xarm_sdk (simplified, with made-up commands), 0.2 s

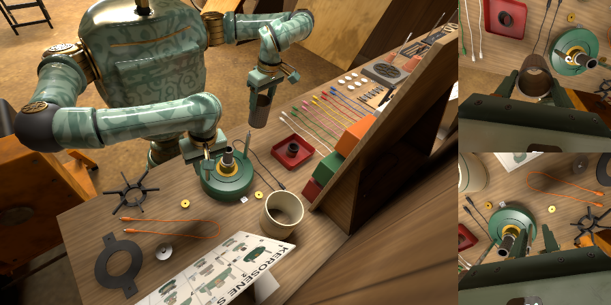R 464 -66 212, 0 0 -100, -20 -98 0, 30. L 383 210 267, 1 0 -100, 0 -100 0, 65. Base. Camera 782 -258 746, -47 41 -78, 60 80 6
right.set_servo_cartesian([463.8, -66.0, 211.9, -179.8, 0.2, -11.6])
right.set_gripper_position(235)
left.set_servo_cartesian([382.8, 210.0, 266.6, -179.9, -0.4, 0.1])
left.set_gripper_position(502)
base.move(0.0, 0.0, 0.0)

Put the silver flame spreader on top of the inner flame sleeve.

right.set_servo_cartesian([477.5, -106.4, 179.4, -179.8, 0.2, -15.6])
left.set_servo_cartesian([390.5, 181.0, 308.1, -180.0, -0.4, 0.1])
left.set_gripper_position(426)
base.move(0.2, 0.0, 0.0)
